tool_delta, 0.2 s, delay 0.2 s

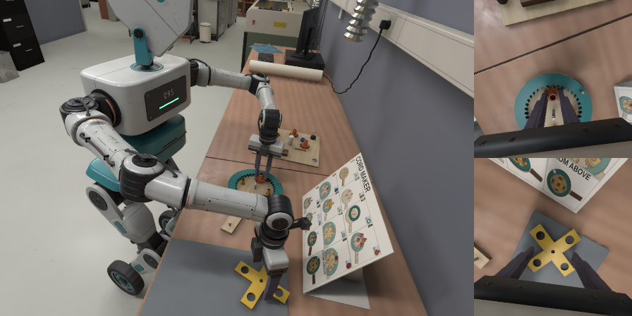R 124 686 398, 0 100 0, 19 0 -98, 98. L 154 681 833, 0 100 0, 94 0 -34, 29. Base. Camera 730, 5 59 81, 100 -8 0

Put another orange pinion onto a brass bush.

L517499458500500501506 B500500500
